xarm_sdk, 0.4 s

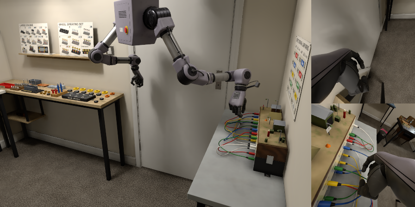R 359 -568 132, 29 -3 -96, -91 -31 -27, 10, tips 15 29 108, 22 65 109, 5 43 74, -11 40 66, -27 38 59. L 88 279 137, -48 3 -87, -87 2 48, 11, tips 15 -28 108, 22 -64 110, 5 -44 74, -11 -40 66, -27 -38 59. Base. Camera -612 -1334 646, 45 82 -35, 87 -49 -3
right.set_servo_cartesian([359.5, -568.3, 131.6, -164.5, -6.8, -73.1])
right.set_gripper_position(91)
right.move_thumb(15.3, 28.6, 108.4)
right.move_index(22.5, 64.6, 109.5)
right.move_middle(5.0, 43.2, 74.4)
right.move_ring(-11.3, 39.9, 66.1)
right.move_little(-27.1, 37.7, 59.4)
left.set_servo_cartesian([88.4, 279.3, 137.0, 151.0, 0.9, -91.7])
left.set_gripper_position(94)
left.move_thumb(15.4, -28.5, 108.5)
left.move_index(22.5, -64.3, 109.7)
left.move_middle(5.0, -43.8, 74.0)
left.move_ring(-11.3, -39.8, 65.9)
left.move_little(-27.0, -37.6, 59.3)
base.move(0.0, 0.0, 0.0)

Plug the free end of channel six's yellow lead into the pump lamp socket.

right.set_servo_cartesian([408.0, -507.9, 132.8, -165.8, -14.7, -43.9])
right.move_thumb(15.5, 28.3, 108.7)
right.move_index(22.3, 64.1, 109.7)
right.move_middle(5.0, 43.0, 74.0)
right.move_ring(-11.5, 39.9, 66.2)
right.move_little(-26.6, 37.6, 59.2)
left.set_servo_cartesian([88.7, 279.6, 137.0, 151.1, 0.9, -91.7])
left.set_gripper_position(95)
left.move_thumb(14.7, -28.2, 108.1)
left.move_index(22.6, -64.1, 109.7)
left.move_middle(5.0, -43.7, 73.4)
left.move_ring(-11.5, -40.4, 65.2)
left.move_little(-27.2, -37.9, 59.2)
base.move(0.0, 0.1, 0.0)
